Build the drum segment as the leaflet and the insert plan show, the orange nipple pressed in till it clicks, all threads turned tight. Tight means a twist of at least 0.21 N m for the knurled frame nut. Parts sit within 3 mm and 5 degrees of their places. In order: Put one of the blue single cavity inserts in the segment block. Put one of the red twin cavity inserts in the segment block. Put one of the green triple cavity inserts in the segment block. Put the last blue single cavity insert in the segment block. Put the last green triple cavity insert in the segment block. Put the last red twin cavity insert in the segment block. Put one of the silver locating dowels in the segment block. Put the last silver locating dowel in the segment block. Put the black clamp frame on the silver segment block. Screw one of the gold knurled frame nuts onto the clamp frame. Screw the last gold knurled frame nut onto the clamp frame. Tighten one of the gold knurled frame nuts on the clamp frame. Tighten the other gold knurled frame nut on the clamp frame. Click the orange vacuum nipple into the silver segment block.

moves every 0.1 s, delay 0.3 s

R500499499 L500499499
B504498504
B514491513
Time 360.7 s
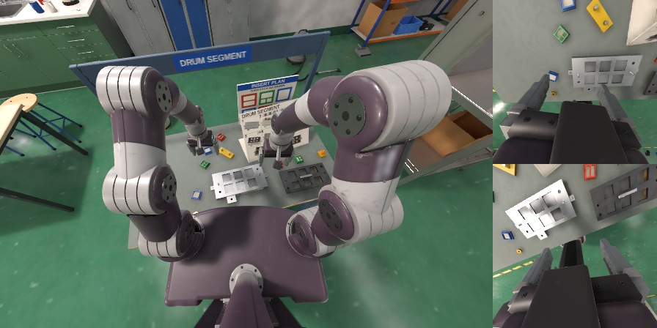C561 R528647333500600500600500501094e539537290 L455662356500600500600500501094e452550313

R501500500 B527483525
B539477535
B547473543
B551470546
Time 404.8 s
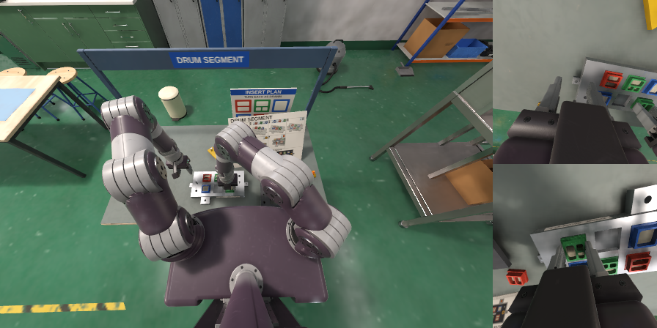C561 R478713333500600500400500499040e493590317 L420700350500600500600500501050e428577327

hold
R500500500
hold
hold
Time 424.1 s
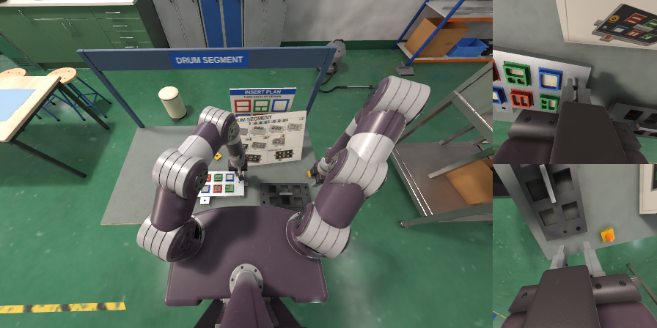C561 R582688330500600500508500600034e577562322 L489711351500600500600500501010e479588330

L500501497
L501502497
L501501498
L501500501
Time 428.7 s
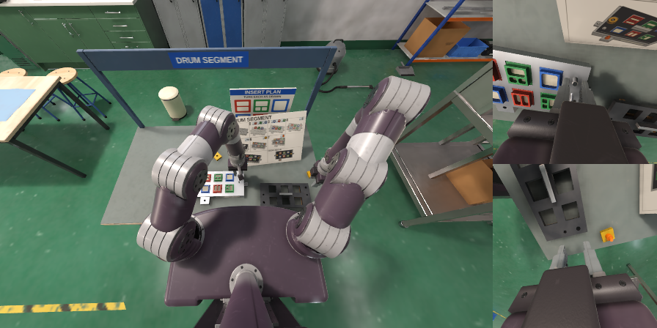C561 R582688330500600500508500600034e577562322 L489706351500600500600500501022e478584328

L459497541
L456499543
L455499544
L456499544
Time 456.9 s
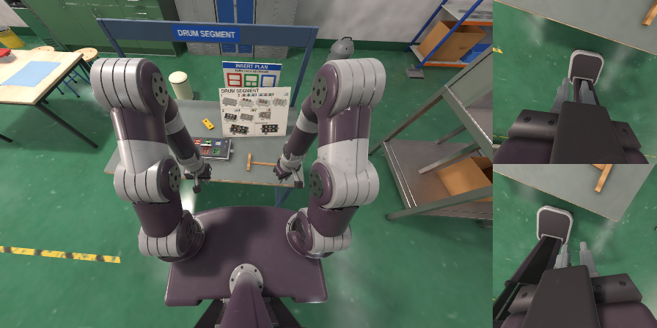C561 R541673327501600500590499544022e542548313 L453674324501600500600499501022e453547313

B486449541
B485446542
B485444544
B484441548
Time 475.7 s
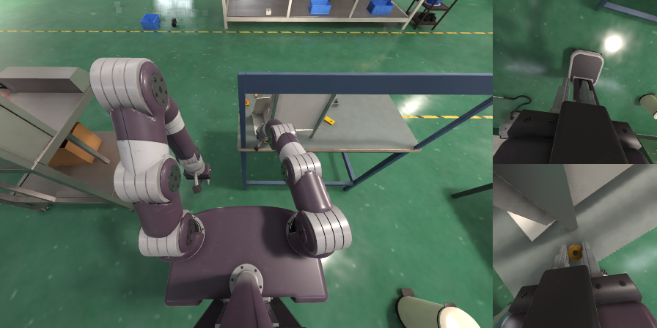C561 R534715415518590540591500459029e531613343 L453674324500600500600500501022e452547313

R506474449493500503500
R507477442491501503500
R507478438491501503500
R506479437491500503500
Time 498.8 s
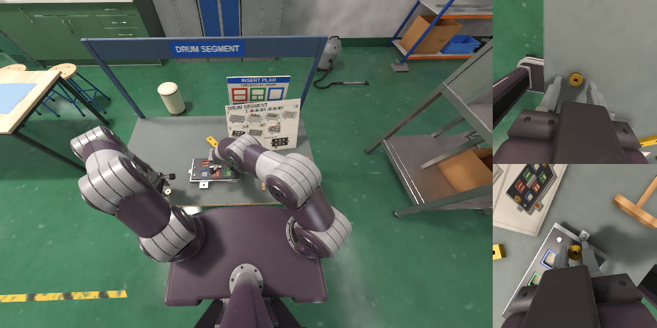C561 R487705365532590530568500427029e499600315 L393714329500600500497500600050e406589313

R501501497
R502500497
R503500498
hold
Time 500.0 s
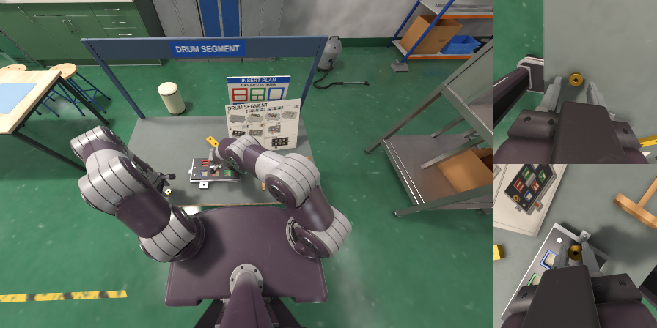C561 R488706365532590529568500427028e499601315 L393714329500600500497500600050e406589314

R501500496
R502500496
R503500497
R503500498
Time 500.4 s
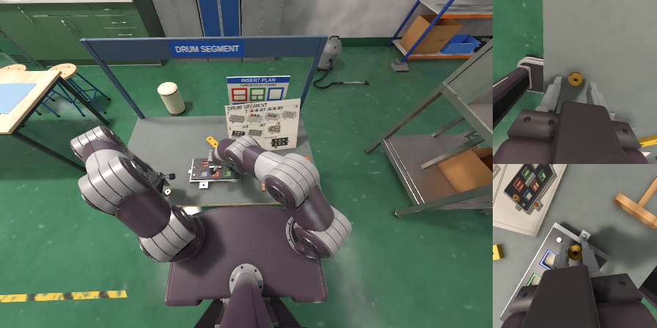C561 R487706364532590530568500427028e498601314 L392714329500600500497500600050e406589313

R502500499
R501500499
hold
hold
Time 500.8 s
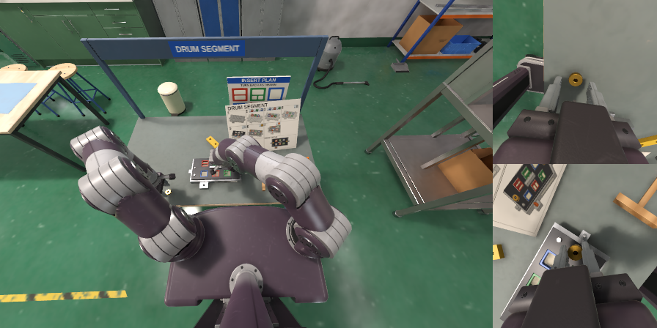C561 R488706364532590530568500427028e499601315 L393714329500600500497500600050e406589313

hold
R501501499
R501502499
R501503499
R501503498
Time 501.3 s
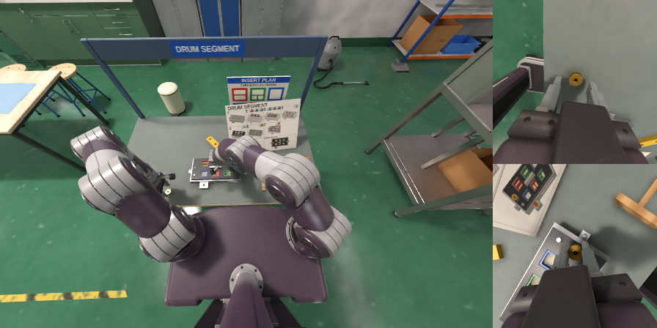C561 R488707364532590530568500427028e499602315 L393714329500600500497500600050e406589313

hold
R501499499
hold
hold
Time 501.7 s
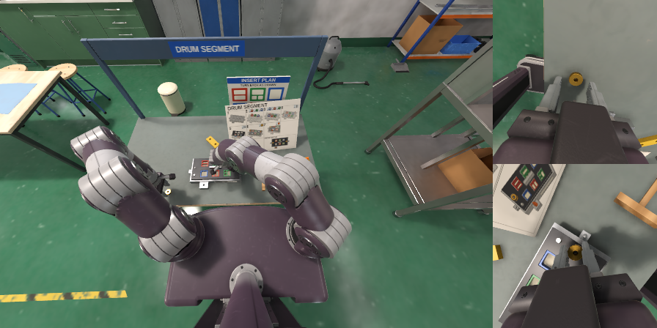C561 R487707365532590530568500427028e498602315 L393714329500600500497500600050e406589314

hold
hold
hold
R500499498500500500512 L501504500
R500498498 L501509500
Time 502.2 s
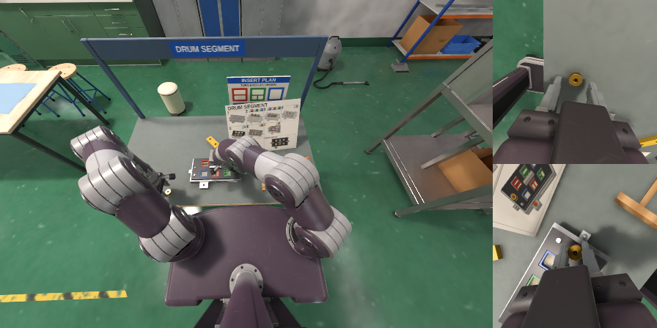C561 R488707365532590530568500427028e499602315 L393714329500600500497500600050e406589313

R500492498 L501513500
R501485499499500501500 L501513500
R500487498495500506500 L501512500
R499492497489500511504 L502509499500500500460
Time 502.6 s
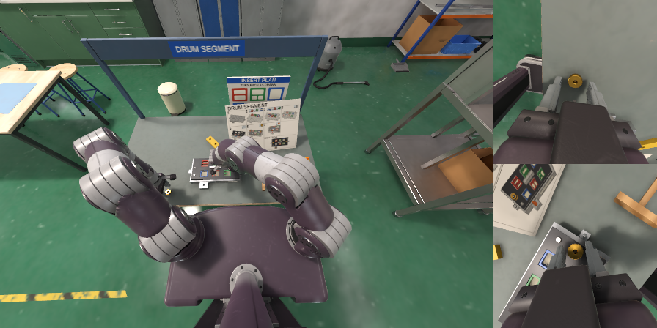C561 R487705364532590530568500427040e499601315 L393718329500600500497500600050e406593314

R497497495483498517500 L502505499500500500460
R496499494479494520500 L501500499500500500468
R496499496482483517500 L501493499
R497499499487472511500 L501484500
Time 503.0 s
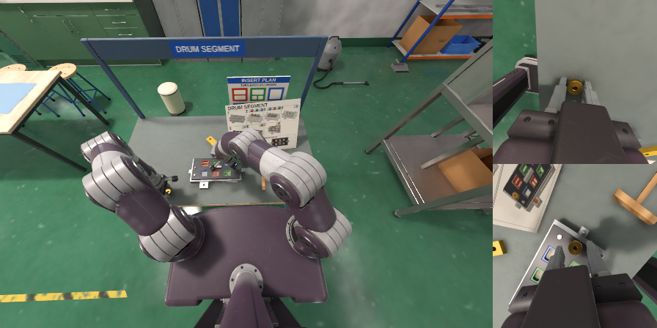C561 R487703363519597517569499428044e503594319 L393721330501600500497500600029e405597315

R499499499493462505500 L501468500501499501500
R501499498497456502500 L504458501501497501500
R502499498500454501500 L512460508500489500500
R502499499500454501500 L521470517499480499500
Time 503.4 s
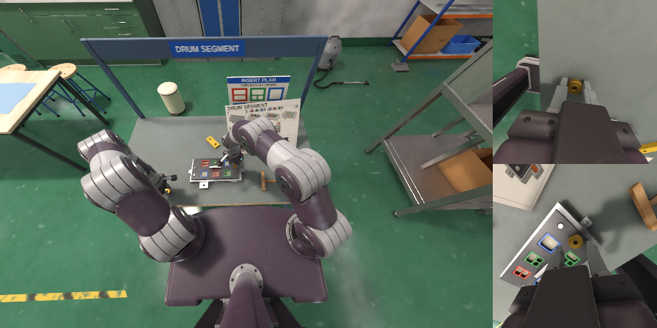C561 R485703362501600500590500457044e508592324 L393715329500600500497500600029e406590313

R501499501500453500500 L530483528499469499500
R501500501500453500500 L538493535500461499500
R501499500500453500500 L542498538501458500500
R502499499500453500500 L543499538501456500500
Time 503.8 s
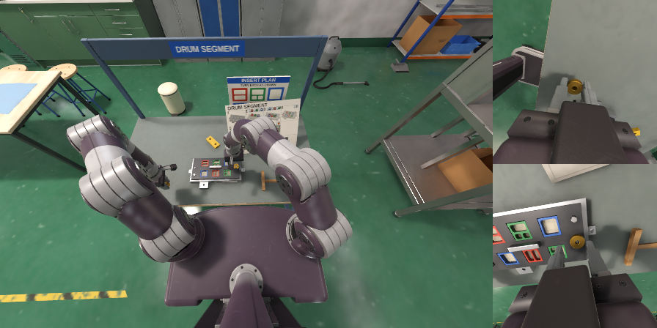C561 R485703363500600500597500523044e509592325 L400703337500600500470500595029e414580316

R502498499500454500500 L542499537501457500500
R501499499500454501500 L540499535501459499500
R501499500500454501500 L533500529501467499500
R502500500501453500500 L525502520501476499500
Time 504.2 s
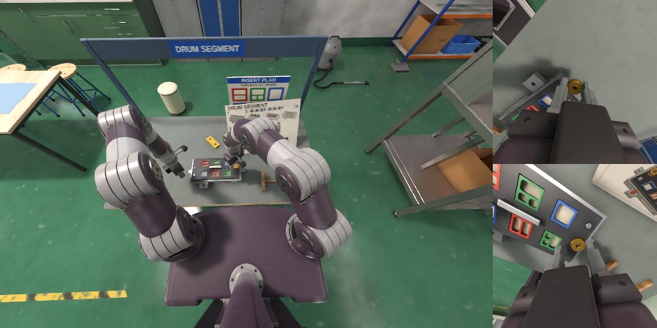C561 R486703362500600500562500579044e508592324 L417703352499600499421500561029e427581325

R502499500501453500500 L514505511501487500500
R501499499500453500500 L506507503500495500500
R501499499500454500500 L501505500
R501499499500454500500
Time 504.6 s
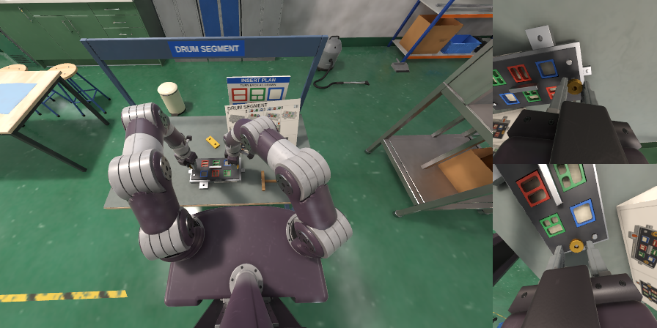C561 R486703363500600500491500600044e508592325 L427704361500600500404500529029e434584329

R502499499500454500500
R502499500500453501500
R502499500500454501500
R501499500500454500500
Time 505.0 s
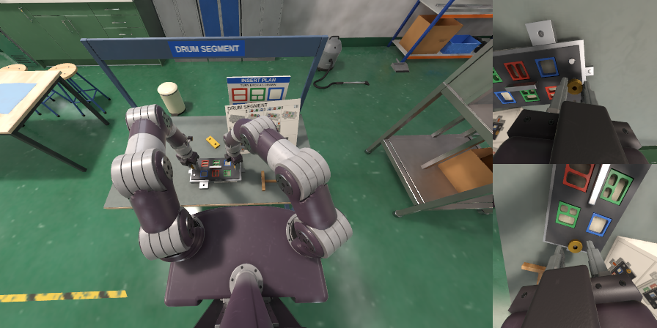C561 R486703363500600500431500572044e509592325 L427705361500600500404500528029e435586330

R501499499501458500500
R501500499501463501500
R502500499500475501500
R502500500500486500500
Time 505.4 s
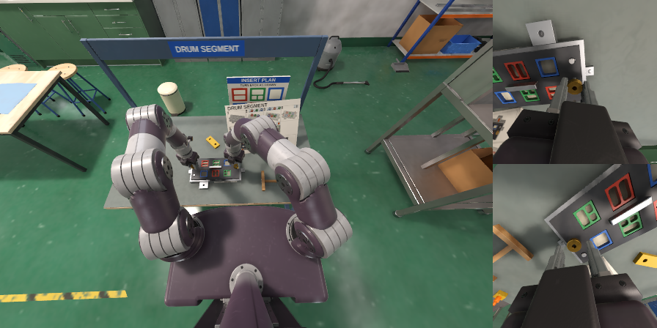C561 R486703363500600500403500523044e509592325 L427705361500600500404500528029e434586330

R501500500500494500500
hold
hold
hold
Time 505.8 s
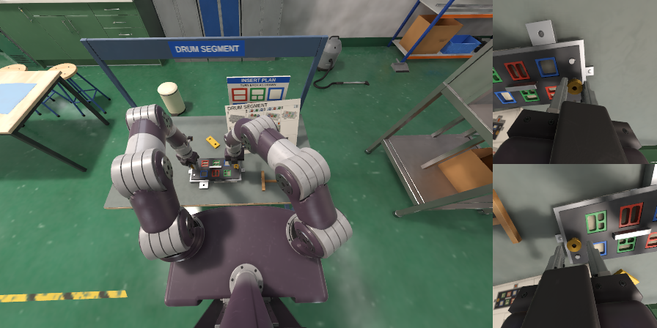C561 R486703363500600500400500498044e509593325 L427705361500600500404500528029e434586330

hold
hold
R501498498
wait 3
L501499499
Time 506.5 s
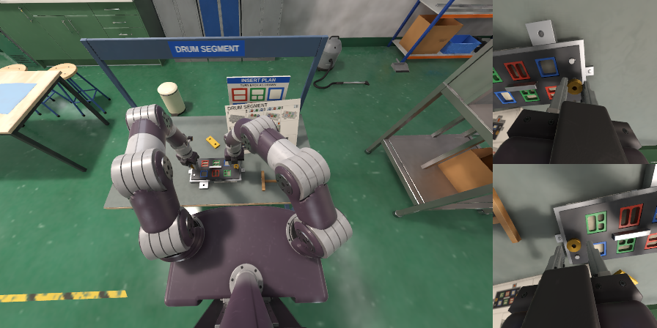C561 R486703363500600500400500498044e509592325 L427705361500600500404500528029e434586330

L502500499
L502501499
L502502499
L502502499
L502503499
L501503499
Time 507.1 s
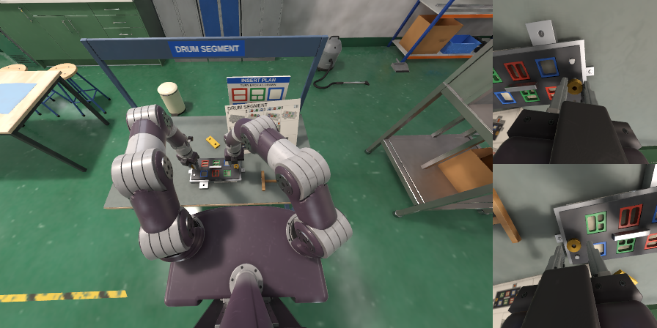C561 R486703363500600500400500498044e509592325 L428706361500600500404500528029e435586330

L501504499
L501504498
L501503498
L501503498
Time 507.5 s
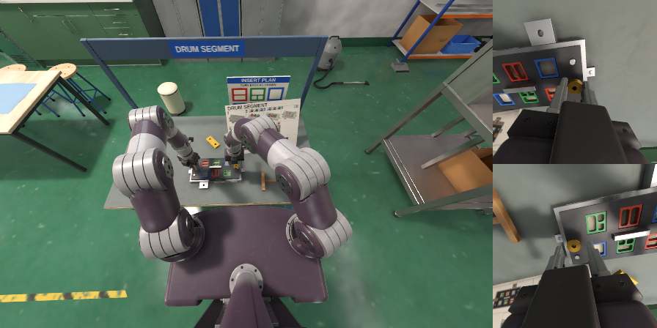C561 R486703363500600500400500498044e509592325 L428708361500600500404500528029e435588331

L501504498500499500500
L501503498
hold
L501499499
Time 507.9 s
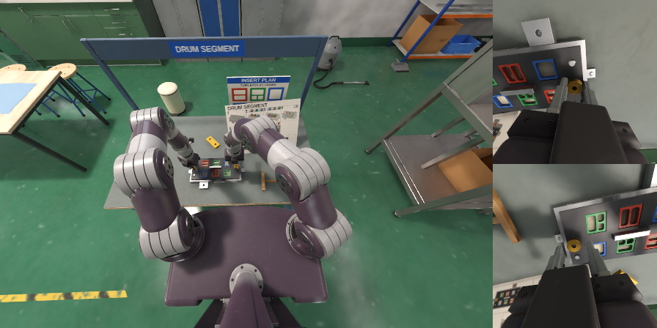C561 R486703363500600500400500498044e509592325 L428710361500600500404500528029e434589331

L501499498500500500500
hold
hold
hold
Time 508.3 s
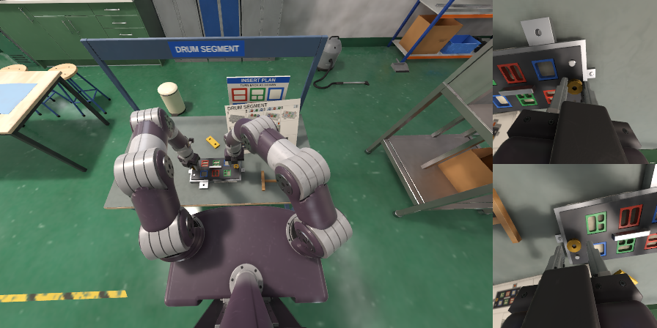C561 R486703363500600500400500498044e509592325 L428710361500600500404500528029e434589331

hold
R501503499500500500496 L501499498500524500500
R502507499 L501499498500549500500
R502511499 L501499498500560500500
R502511499 L502499498500560500500
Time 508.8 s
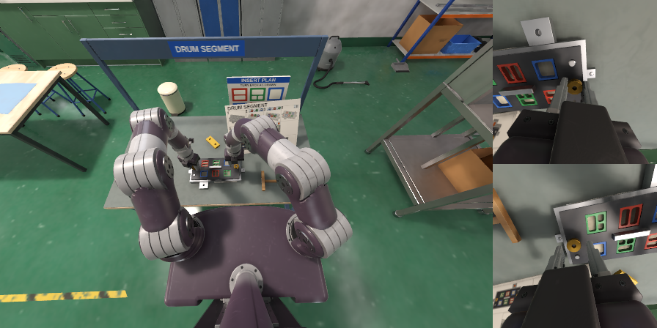C561 R486703363500600500400500498043e509593325 L428710361500600500405500531029e434589331

R501511499 L502499498500560500500
R501508499501500500460 L502499498500561500500
R501504498 L501499498500561500500
R500503498500504501500 L502499498500561500500
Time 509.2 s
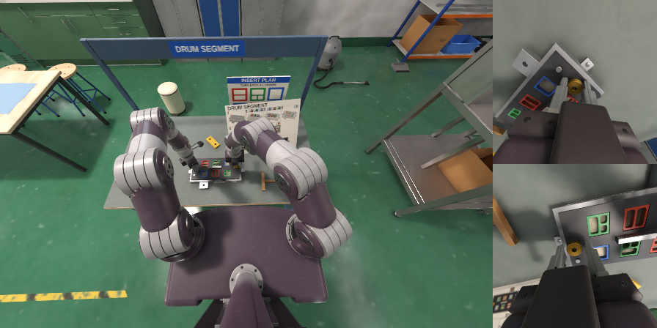C561 R486708363500600500400500498040e508597326 L428710361500600500459500591029e435589331

R500503498500524501500 L502499498500561500500
R500503498500546500500 L502499498499561500500
R500503498500558500500 L502499497499562500500
R500503498500561500500 L501499497499561500500
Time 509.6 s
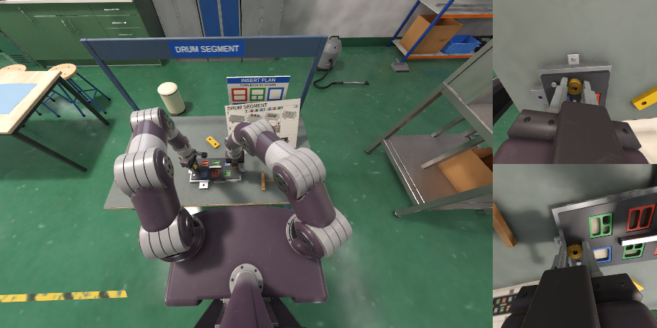C561 R486709363500600500400500503029e508597326 L427710361500600500543500590029e434589331

R500503498500562500500 L501499497499561500500
R500503498500561500500 L501499497499561500500
R500503498499561500500 L501499497499561500500
R500503498499561500500 L501499497499560501500
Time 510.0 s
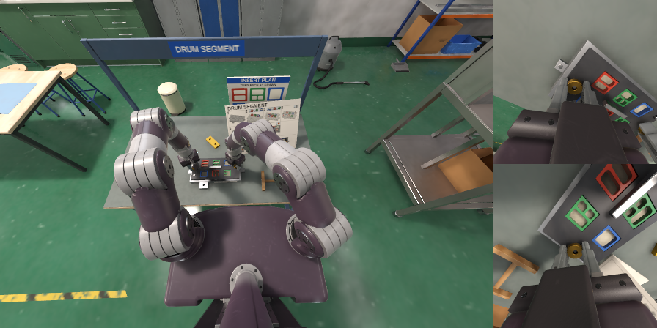C561 R486709363500600500434500575029e508597326 L427710361500600500597500525029e434589331

R500503498500561500500 L501499497499561501500
R500503498500560500500 L501499498499561500500
R500503498500561500500 L501499498500561500500
R500503498500561500500 L501499498500560500500
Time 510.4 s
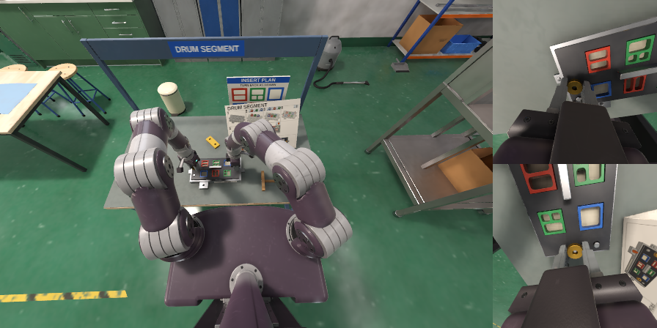C561 R486709363500600500515500599029e508597327 L428710361500600500581500442029e434589332

R500503498500561500500 L501499498500561500500
R500503498500560500500 L501499498500560500500
R500503498500560500500 L501499498500560501500
R500503498500561500500 L501499498500559501500
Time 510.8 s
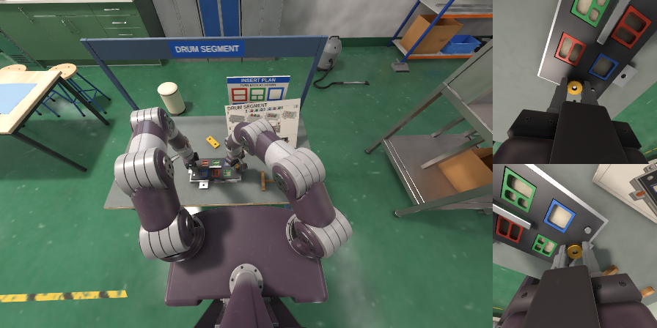C561 R486709364500600500590500543029e508597327 L428710361500600500496500400029e434589332

R500503498500561501500 L501499498500552500500
R500503498500561500500 L501499498499541500500
R500503498500561500500 L501499498499523500500
R500503498500561500500
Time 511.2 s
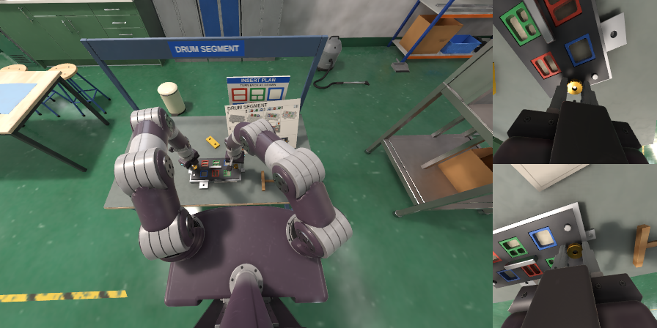C561 R486709364500600500595500469029e508597327 L428710361500600501430500428029e434589332

R500503498500562500500
R500503498500560500500
R500503498500561500500
R500503498500559500500
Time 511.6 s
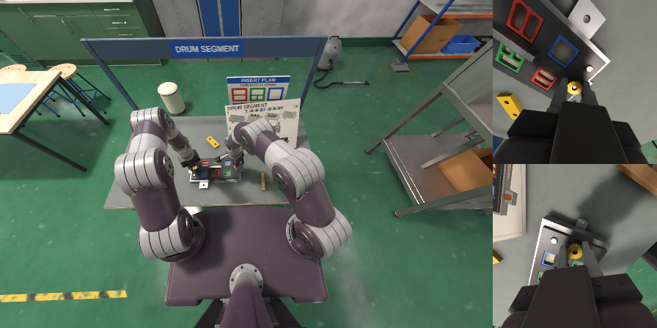C561 R486709364500600500527500404029e508597327 L427710361500600501413500451029e434589332

R500503498500552500500
R500503498500540500500
R500503498500524500500
hold
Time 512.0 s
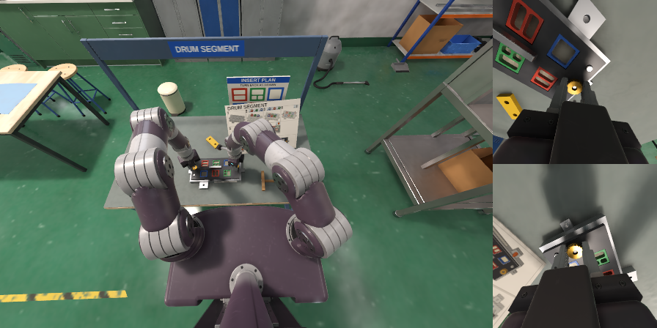C561 R486709364500600500456500410029e508597327 L427710361500600501413500451029e434589332

hold
hold
R501499499
hold
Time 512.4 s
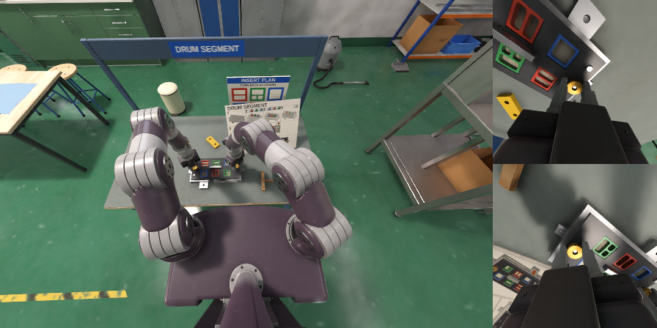C561 R486709364500600500432500426029e508597327 L427710361500600501413500451029e434589332

hold
hold
R500499499500500500510 L501499498500500500510
R500499499500500500507 L501499498500500500507
hold
